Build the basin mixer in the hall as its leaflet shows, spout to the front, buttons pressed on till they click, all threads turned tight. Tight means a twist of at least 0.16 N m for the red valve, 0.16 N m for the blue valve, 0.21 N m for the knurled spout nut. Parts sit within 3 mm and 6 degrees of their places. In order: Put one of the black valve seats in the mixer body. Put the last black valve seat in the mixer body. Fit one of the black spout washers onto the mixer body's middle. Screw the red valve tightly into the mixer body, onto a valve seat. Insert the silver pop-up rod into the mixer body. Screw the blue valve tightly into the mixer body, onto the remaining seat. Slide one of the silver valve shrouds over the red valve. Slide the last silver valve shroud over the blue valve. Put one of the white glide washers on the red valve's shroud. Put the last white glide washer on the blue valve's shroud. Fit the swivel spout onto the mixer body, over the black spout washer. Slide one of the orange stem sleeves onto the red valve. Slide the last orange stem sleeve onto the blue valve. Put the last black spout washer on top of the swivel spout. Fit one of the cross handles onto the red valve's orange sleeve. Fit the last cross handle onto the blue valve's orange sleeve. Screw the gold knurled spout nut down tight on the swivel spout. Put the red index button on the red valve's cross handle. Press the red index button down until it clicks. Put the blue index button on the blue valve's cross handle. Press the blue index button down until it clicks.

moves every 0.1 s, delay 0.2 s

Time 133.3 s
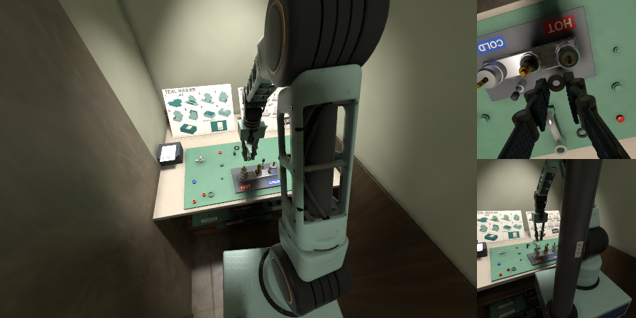C549 R518634372500600499402500480023e522510303

R549508504
R544512504
R531515503e506507511
R517514502
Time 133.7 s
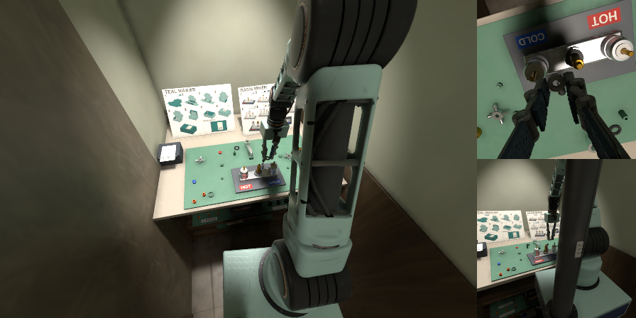C549 R541638373500600499402500480023e529512306

R507508501
hold
hold
R499500500
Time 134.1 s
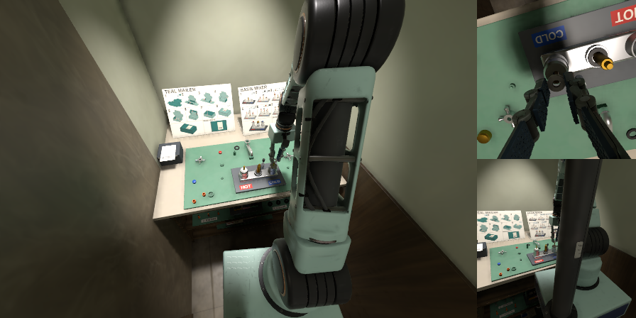C549 R544641374500600499402500480023e529514309

hold
R500502500
R500503500
R500504500
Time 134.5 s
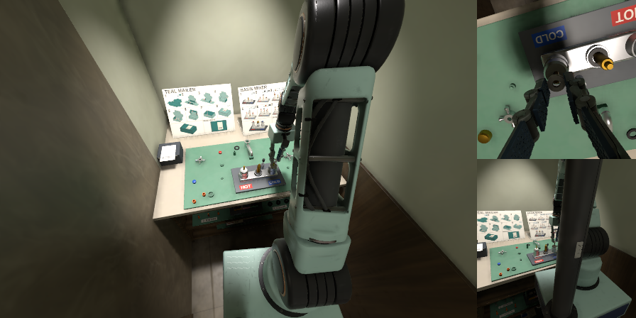C549 R543641374501600499402500480023e529514309

R500504500
R500505500
R500506500
R500506500
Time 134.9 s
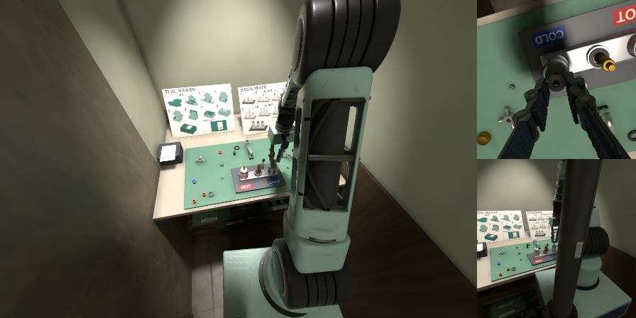C549 R544643374501600499402500480023e529514310

R500506500
R499506500
R499505500
R500505500
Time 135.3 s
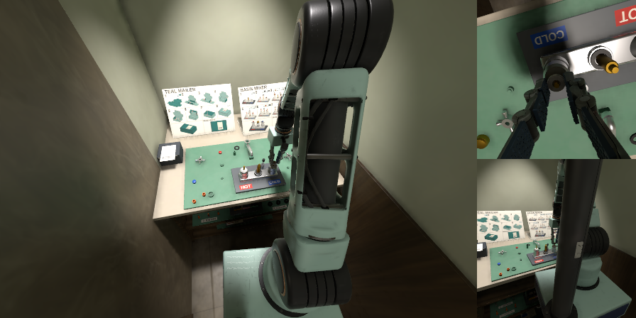C549 R543646374501600499402500480023e530515312

R500506500
R500506500
R500506500
R500505500
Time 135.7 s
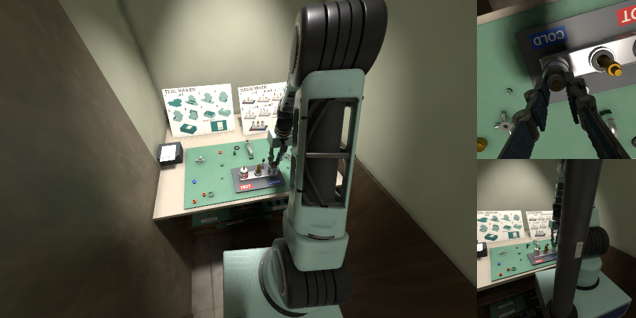C549 R543649374501600499402500480023e530516313

R500504500
hold
hold
R500500500500500500512
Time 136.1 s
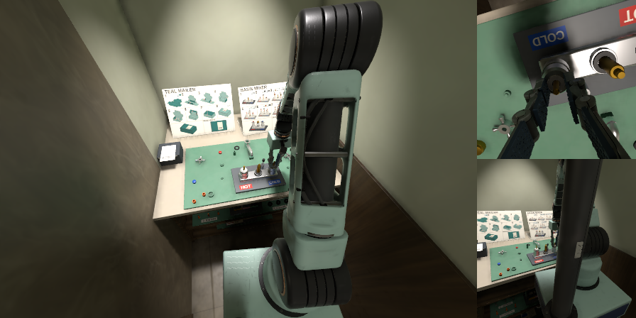C549 R543650374500600499402500480023e530517314

hold
hold
hold
R500497500
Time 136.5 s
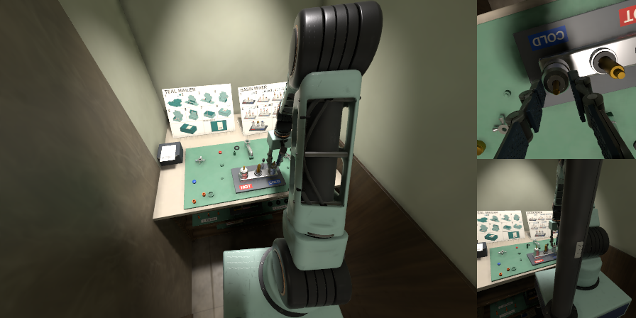C549 R543650374500600499402500480035e530517314

R500488500
R499479501500500500496
R498476503
R494479509
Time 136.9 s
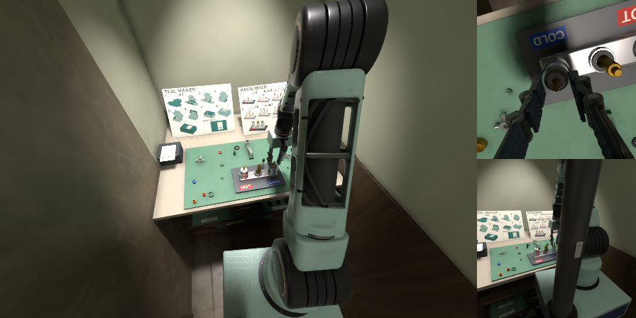C549 R543645374500600499402500480034e530515311

R487488522
R480496534
R476503541500500500500
R474507542
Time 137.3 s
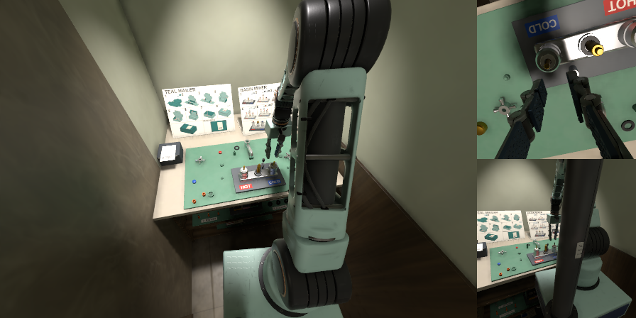C549 R538639383501600499402500480031e527517313

R475510542
R475513542
R476515542
R476516541
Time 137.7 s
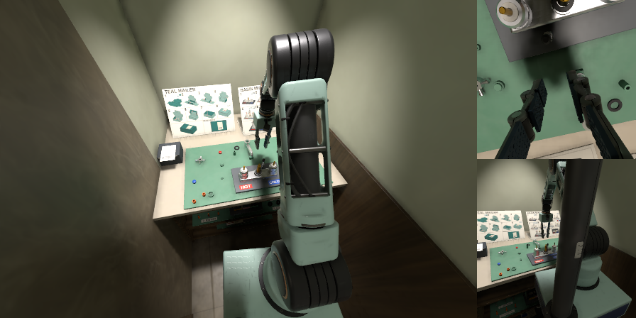C549 R527643401501600499402501480031e522528326

R477517537
R480518532
R486516523
R493513513
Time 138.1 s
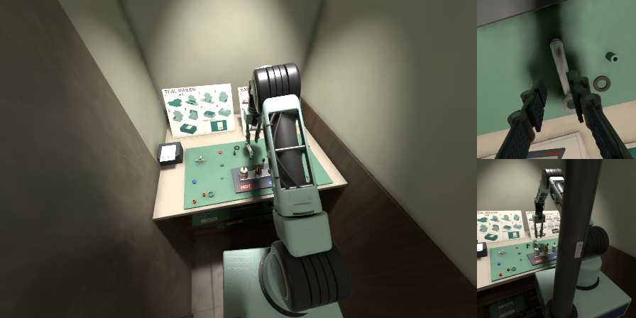C549 R517651418501600499402501480031e518545338

R498506505
hold
R500499500
hold
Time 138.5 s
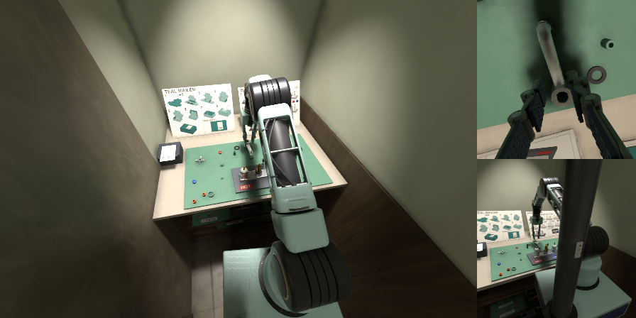C549 R515654421501600499402501480031e518550340

R500503501
R500511500
R501519500
R501525500
